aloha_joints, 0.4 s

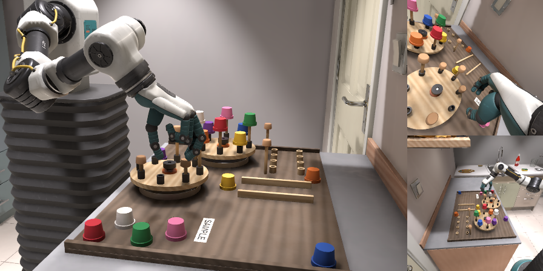R joints 38 54 73 66 -84 -30, 512 -563 118, 0 0 -100, 95 31 0, 39, tips 15 20 124, 24 74 125, 6 74 125, -10 40 66, -21 39 60. Torso joints 365. Base. Camera 714 -1265 350, -19 95 -26, 98 20 0
[0.672, 0.948, 1.274, 1.143, -1.465, -0.521, 0.41, 0.015, 0.020, 0.124, 0.024, 0.074, 0.125, 0.006, 0.074, 0.125, -0.010, 0.040, 0.066, -0.021, 0.039, 0.060, 0.365, 0.000, 0.000, 0.000]

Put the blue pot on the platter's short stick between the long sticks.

[0.696, 0.903, 1.253, 1.022, -1.434, -0.432, 0.41, 0.015, 0.020, 0.124, 0.024, 0.074, 0.125, 0.006, 0.074, 0.125, -0.010, 0.040, 0.066, -0.022, 0.040, 0.059, 0.365, 0.000, 0.000, 0.000]
